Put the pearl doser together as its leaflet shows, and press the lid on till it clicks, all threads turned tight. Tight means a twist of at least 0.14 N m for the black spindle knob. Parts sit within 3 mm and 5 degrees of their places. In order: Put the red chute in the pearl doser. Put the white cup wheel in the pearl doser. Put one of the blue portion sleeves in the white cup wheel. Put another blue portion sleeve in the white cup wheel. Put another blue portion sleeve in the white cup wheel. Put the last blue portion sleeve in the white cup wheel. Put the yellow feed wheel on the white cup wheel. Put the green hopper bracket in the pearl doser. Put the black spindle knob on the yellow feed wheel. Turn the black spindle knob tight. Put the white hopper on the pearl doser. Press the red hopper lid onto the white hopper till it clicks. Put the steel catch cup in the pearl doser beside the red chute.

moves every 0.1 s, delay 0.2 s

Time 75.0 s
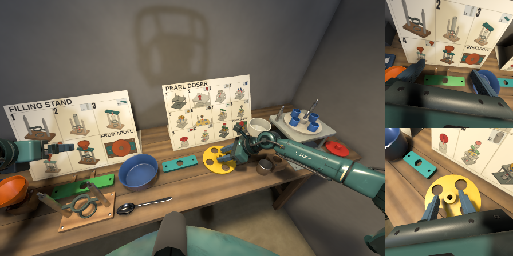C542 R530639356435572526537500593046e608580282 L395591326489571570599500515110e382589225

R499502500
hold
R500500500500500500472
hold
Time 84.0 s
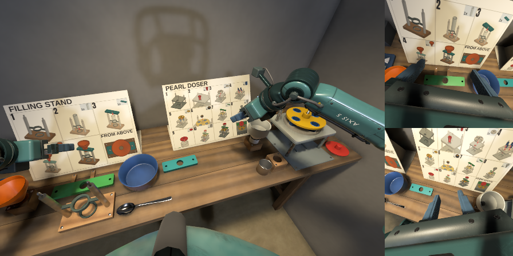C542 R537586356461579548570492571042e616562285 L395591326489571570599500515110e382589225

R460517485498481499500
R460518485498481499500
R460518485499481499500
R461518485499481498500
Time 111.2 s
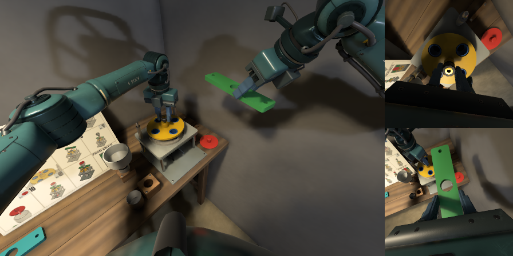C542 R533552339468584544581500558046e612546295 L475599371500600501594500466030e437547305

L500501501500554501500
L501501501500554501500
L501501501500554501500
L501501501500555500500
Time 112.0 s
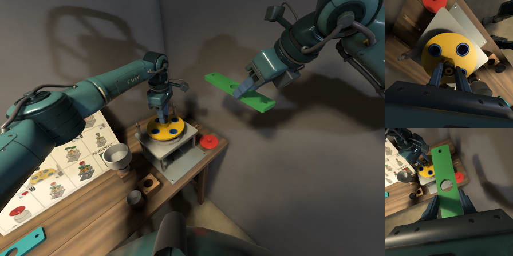C542 R533552339468584544581500558046e612546295 L474599371501600501465501406030e437546305

L501501500500555500500
L501501500500554500500
L501501500500554500500
L501501500500551500500
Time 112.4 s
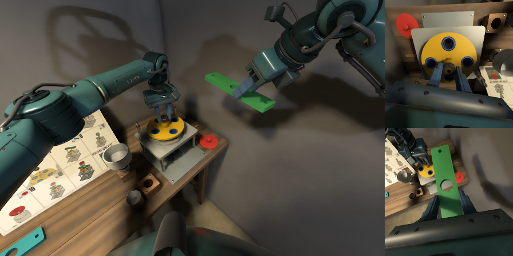C542 R533552339468584544581500559046e612546294 L474599371501600501409501458030e436545305

L501501500500533500500
L500501500500513500500
hold
hold
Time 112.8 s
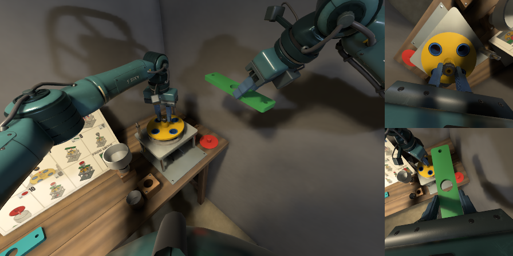C542 R533552339468584544581500558046e612546294 L475599371501600501403501523030e437545305

L500501500500500500510
hold
hold
hold
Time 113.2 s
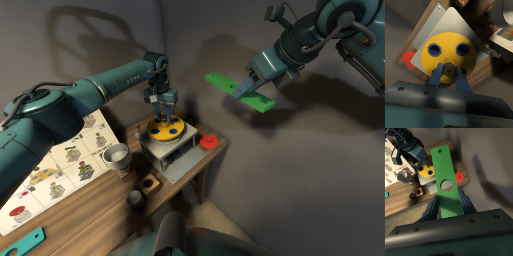C542 R533552339468584544581500559046e612546294 L474599371501600501403501526035e437545305

L500499500500496500500
L500499500500477500500
L500499500500457500500
L500500500500446500500
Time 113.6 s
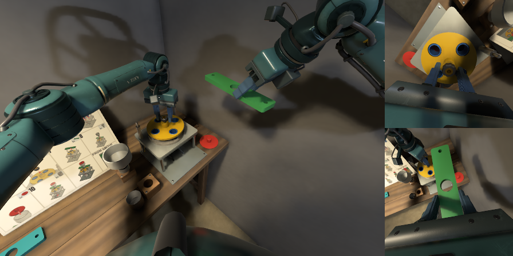C542 R533552339468584544581500558046e612546294 L475599371501600501403501524040e437545305

L500500500500444500500
L500500500500444500500e502505501
L500500500500445500500
L500501500500445500500
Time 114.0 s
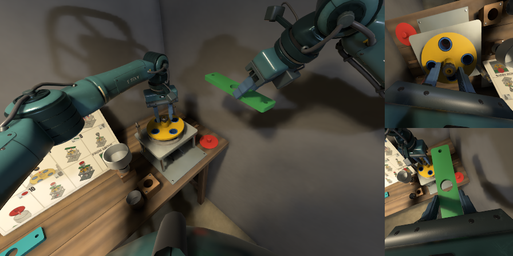C542 R533552339468584544581500559046e612546294 L475599371501600501410501456040e437545305

L500500500500444500500
L500500500500444500500
L500500500500444500500
L500500500500444500500
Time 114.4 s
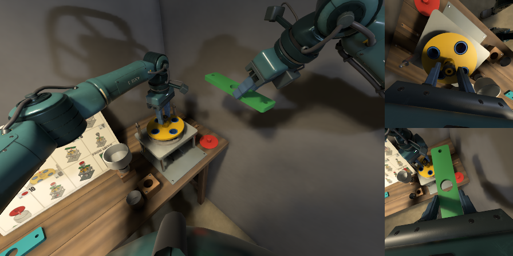C542 R533552339468584544581500559046e612546294 L475599371501600500470501405040e437547305

L500500500500444500500
L500500500500444500500
L501500500500444500500
L501500500500445500500
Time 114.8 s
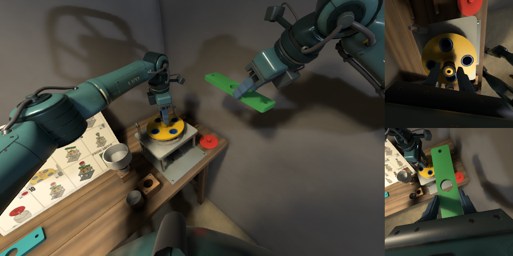C542 R533552339468584544581500559046e612546294 L475599371501600500548500412040e437547305

L500500500500445500500
L500500500500444500500
L500500500500444500500
L500500500500444500500
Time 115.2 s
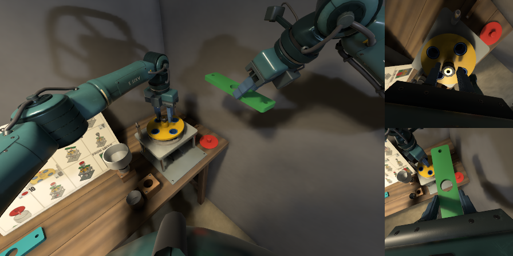C542 R533552339468584544581500558046e612546294 L475599371501600500597499474040e437547305

L500499500500444500500
L500499500500444500500
L500500499500444500500
L500500499500444500500
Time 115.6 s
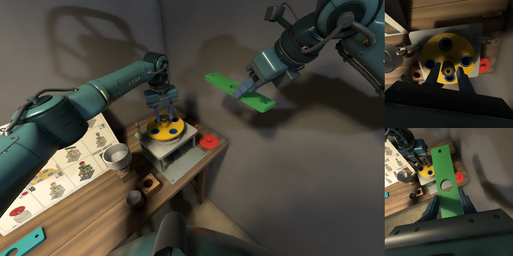C542 R533552339468584544581500558046e612546294 L475599371501600501585499552040e437548305

L499500500500445500500
L499500500500445500500
L500500500500444500500
L500500500500444500500e503506500
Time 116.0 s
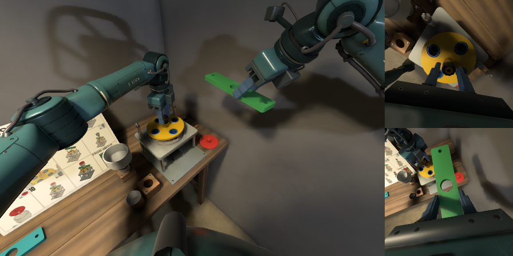C542 R533552339468584544581500559046e612546294 L475599371501600501521499598040e437549305

L500500500499448500500
L500500500499466500500
L500499500500487500500
hold
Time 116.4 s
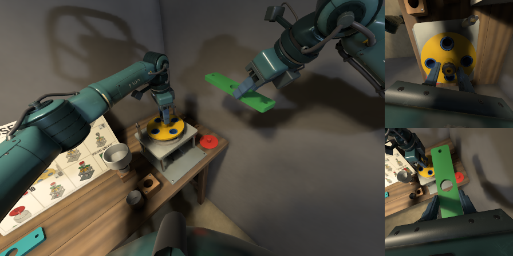C542 R533552339468584544581500558046e612546294 L475599371501600501446500584040e438550305

L500500500500500500486
hold
hold
hold
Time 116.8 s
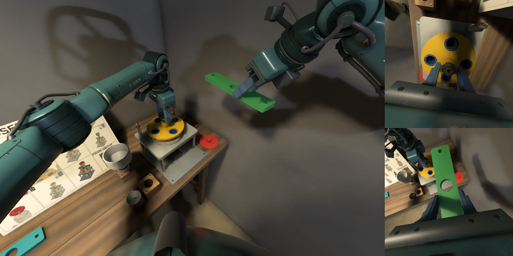C542 R533552339468584544581500559046e612546294 L475599371500600501436500577039e438550305

L500500500500504500500
L500500500500523500500
L500500500500543500500
L500500500500554500500
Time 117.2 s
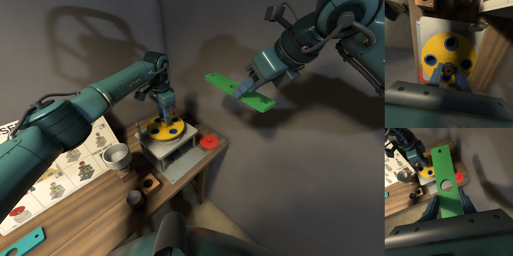C542 R533552339468584544581500559046e612546294 L475599371500600500438500578030e438550305

L500500500501556500500
L500500500501556500500
L500500500500555500500
L500500500500556500500
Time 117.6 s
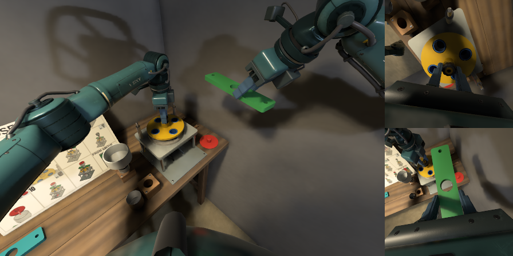C542 R533552339468584544581500559046e612546294 L475599371500600501503499600030e437549305

L500500501500556500500
L500500501500556500500
L500500501500556500500
L500500501500556500500
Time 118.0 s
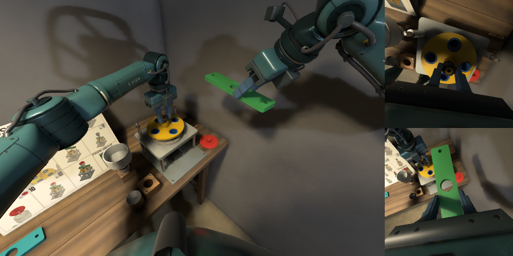C542 R533552339468584544581500559046e612546294 L475599371501600501574499567030e437548305

L501500501500556499500
L501500501500556499500
L501500501500556500500
L501500501500556500500
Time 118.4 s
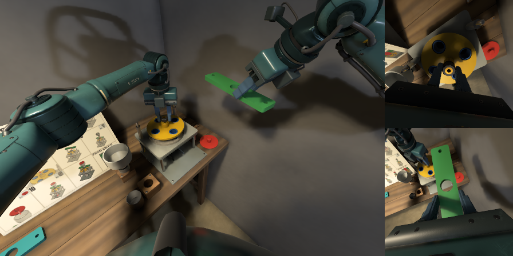C542 R533552339468584544581500559046e612546295 L475599371501600500600499493030e437548305

L501500501500556499500
L501500501500556499500
L501500501500556499500
L502500500500556499500
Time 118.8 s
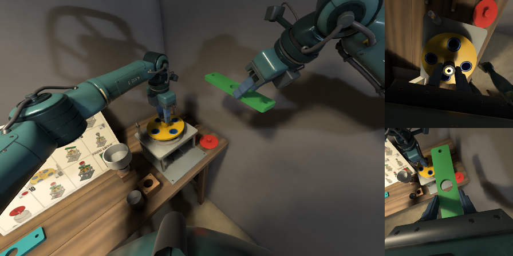C542 R533552339468584544581500558046e612546294 L474599371501600500564500423030e437547305

L502500500500556499500
L502500500500556500500
L502500500500556500500
L502500500500556499500
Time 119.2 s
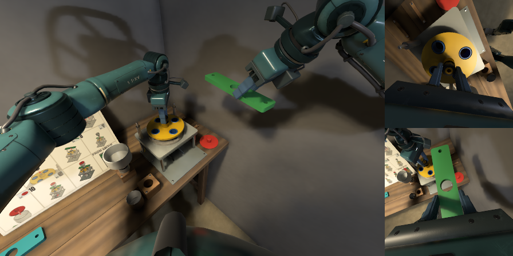C542 R533552339468584544581500559046e612546294 L474599371500600500488500401030e437546305

L501500500500556499500
L501500500500556500500
L501500500500556500500
L501500499500556500500
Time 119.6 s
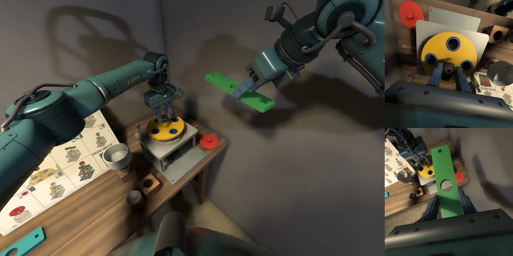C542 R533552339468584544581500559046e612546294 L474599371500600501420501440030e437545305

L501500499500552500500
L501500499499534500500
hold
hold
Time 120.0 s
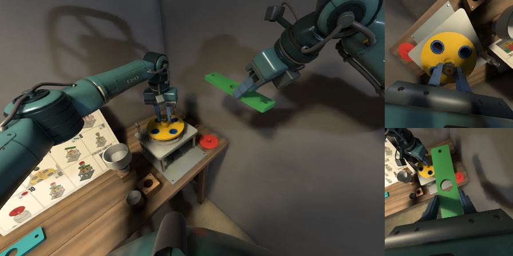C542 R533552339468584544581500559046e612546294 L475599371500600501401500514030e436545305

L501500499500500500500
hold
hold
L501500499500500500510
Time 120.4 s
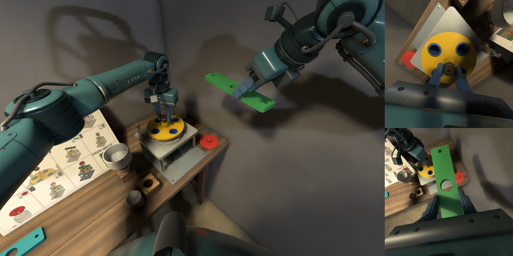C542 R533552339468584544581500558046e612546294 L475599371500600501403500526030e437545305

hold
hold
hold
L499500501500496500500
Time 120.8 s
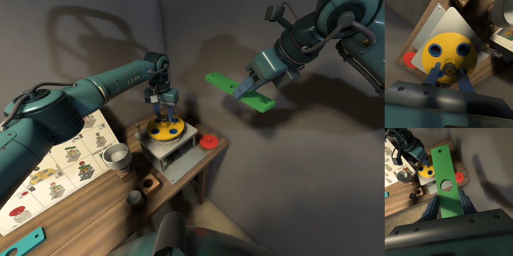C542 R533552339468584544581500558046e612546294 L475599371500600501403500526040e437545305

L499500501500477500500
L500500500500457500500
L500500500500447500500
L500500500500445500500
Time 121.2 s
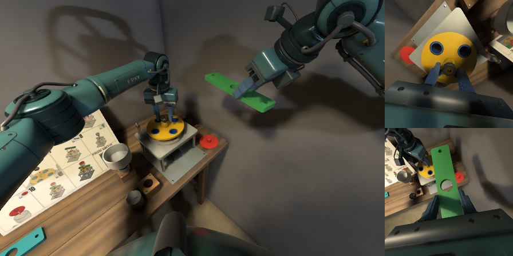C542 R533552339468584544581500558046e612546294 L475599371500600501400500504040e437545305

L500500500500444500500
L500500500500444500500e500505499
L500500500500444500500
L500500500500444499500
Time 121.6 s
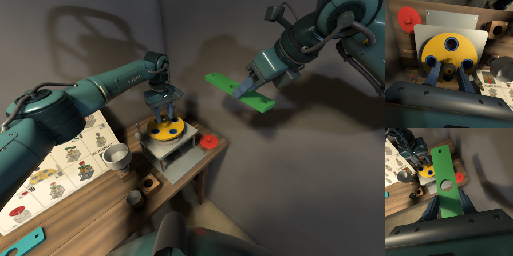C542 R533552339468584544581500558046e612546294 L475599371500600500427501431040e437545305

L500500500501444500500
L500500500501444500500
L500500500500445500500
L499500500500445500500
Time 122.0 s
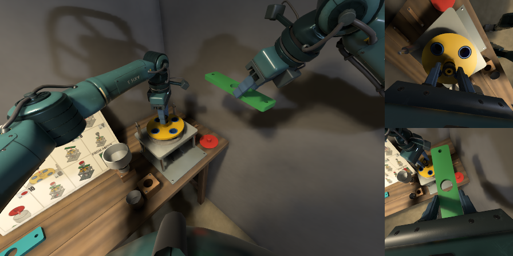C542 R533552339468584544581500559046e611546295 L475599371500600501499501400040e437546305

L500500500500444500500
L500500500500444500500
L500500500500444500500
L500500500501444500500
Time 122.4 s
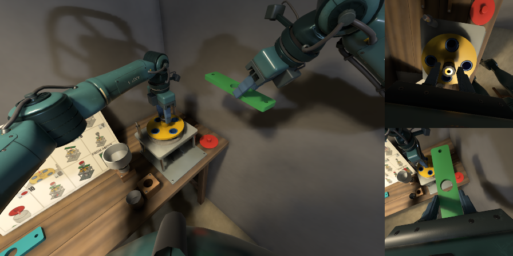C542 R533552339468584544581500559046e611546295 L475599371500600501572500430040e437546305

L500500500501444500500
L500500499500444500500
L500500499500444500500
L500500500500445500500
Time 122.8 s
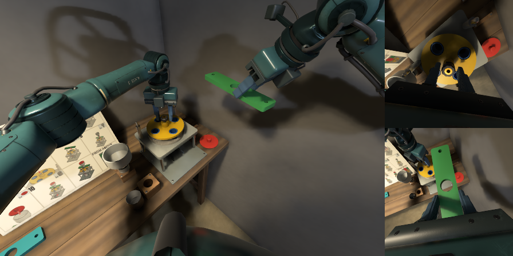C542 R533552339468584544581500559046e611546295 L475599371500600501600500504040e437547305

L500500500500445500500
L500500500500444500500
L500500500500444500500e502505499
L500500500500444500500
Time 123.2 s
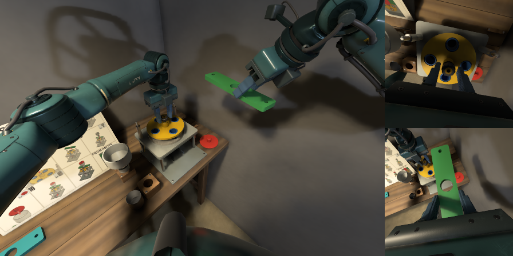C542 R533552339468584544581500558046e611546295 L475599371500600501566500575040e437547305

L500500500501444500500
L500500500501444500500
L500500500500444500500
L500500500500448500500
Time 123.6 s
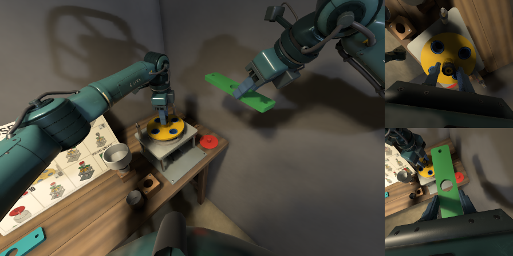C542 R533552339468584544581500559046e612546294 L475599371500600501492499600040e438549305

L501500499500467500500
L500500499
hold
L500500500500500500486
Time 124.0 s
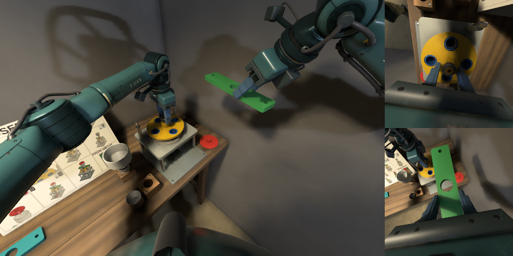C542 R533552339468584544581500558046e612546294 L475599371500600501437499578040e438550305

hold
hold
hold
L500500500500504500500
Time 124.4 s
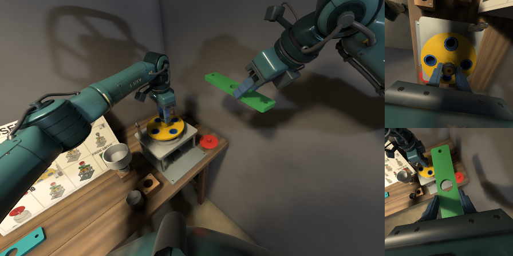C542 R533552339468584544581500558046e612546294 L475599371500600501437499577030e438550305

L500500500500523500500
L500500500500543500500
L500500500500553500500
L500500500500555500500
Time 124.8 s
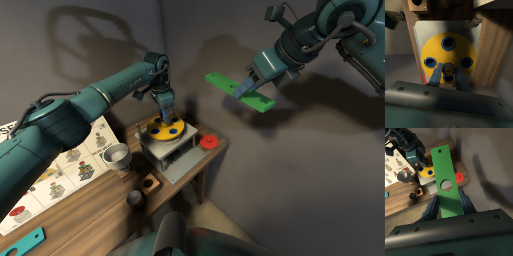C542 R533552339468584544581500558046e612546294 L475599371500600501455499589030e438550305

L500500500500556500500
L500500500500556500500
L500500500499556500500
L500500500500556500500
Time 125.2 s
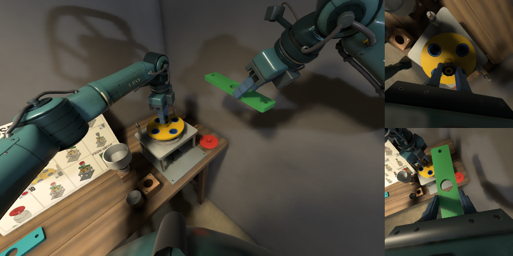C542 R533552339468584544581500559046e612546294 L475599371500600501533499595030e437549305

L500500501500556501500
L500500501500556501500
L500500501500556500500
L501500501500556500500
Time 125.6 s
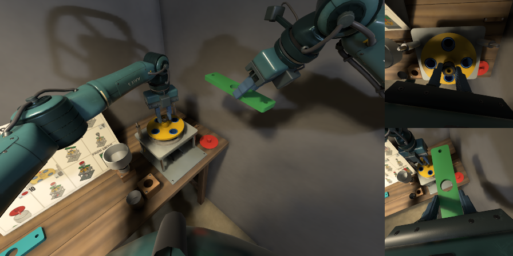C542 R533552339468584544581500558046e612546294 L475599371500600501591499542030e437548305

L501500501500556500500
L501500501500556500500
L501500501500556500500
L501500501500556500500
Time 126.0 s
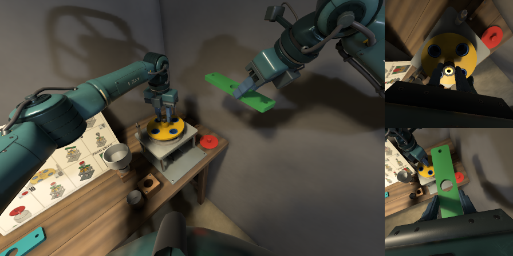C542 R533552339468584544581500558046e612546294 L475599371500600501593500463030e437547305

L501500501500556500500
L501500501500556500500
L501500501500556500500
L501500500500556500500
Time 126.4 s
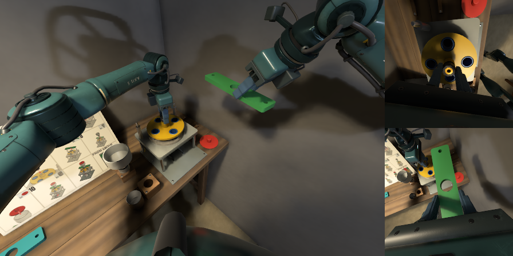C542 R533552339468584544581500558046e612546294 L474599371501600501537500407030e437547305

L501500500500556500500
L501500500500556500500
L501500500500556500500
L501500500500556500500
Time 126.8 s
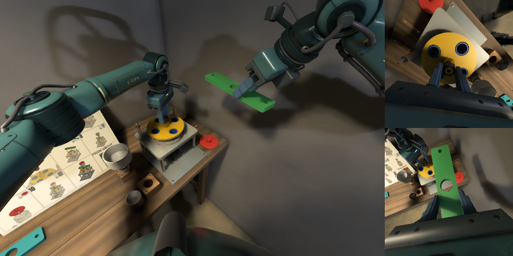C542 R533552339468584544581500559046e612546294 L474599371501600501459501409030e436546305

L501500500500556500500
L501500500500556500500
L501500500500556500500
L501500500500552500500
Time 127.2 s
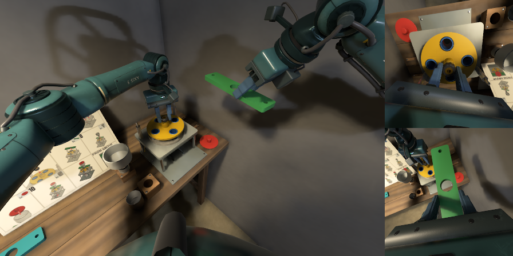C542 R533552339468584544581500558046e612546294 L474599371501600501406501467030e437545305

L501500500500534500500
hold
hold
L501500500500500500500
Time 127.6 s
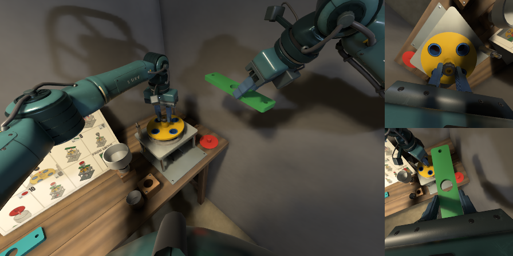C542 R533552339468584544581500559046e612546294 L475600371501600500403500526030e437545305

hold
L501500500500500500510
hold
hold
hold
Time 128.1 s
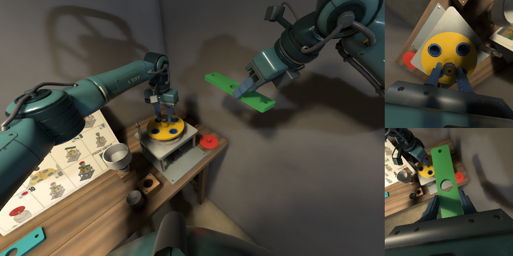C542 R533552339468584544581500558046e612546294 L475600371501600500404501527039e437545305

L499500500500496500500
L499500500500477500500
L499500500500457500500
L500500499500447500500
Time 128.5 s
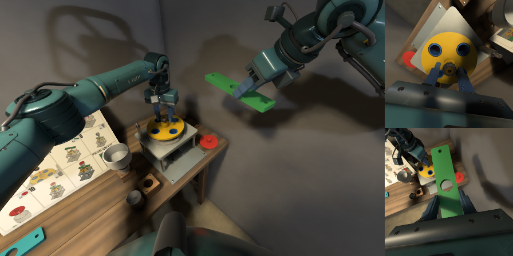C542 R533552339468584544581500558046e612546294 L475599371501600500402500521040e437545305

L500500499500445500500e501505501
L500500500500444500500
L500500500500444500500
L500500500500444500500
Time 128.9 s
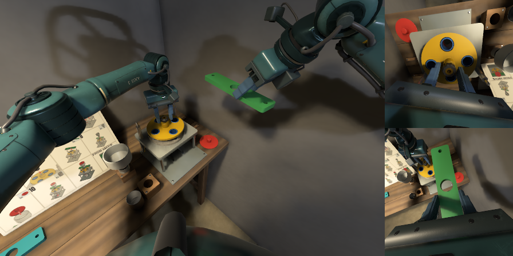C542 R533553339468584544581500559046e612546294 L475600371501600500414501448040e437546305

L500500500500444500500
L500500500500444501500
L500500500500444501500
L500500500500444500500
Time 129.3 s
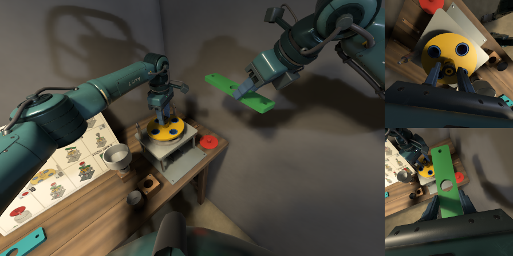C542 R533553339468584544581500559046e612546294 L475600371501600500479500402040e437547305

L500500500500444500500
L500500500500445500500
L501500500501445500500
L500500500501444500500
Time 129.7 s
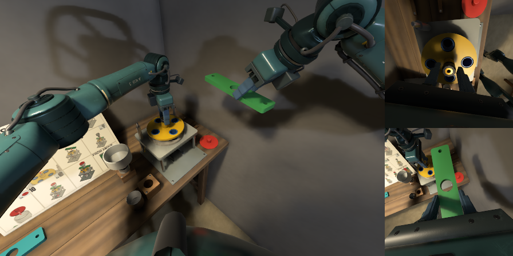C542 R533553339468584544581500558046e612546294 L475600371500600500556500417040e438547305

L500500500500444500500
L500500500500444500500
L500500500500444500500
L499500500500444500500
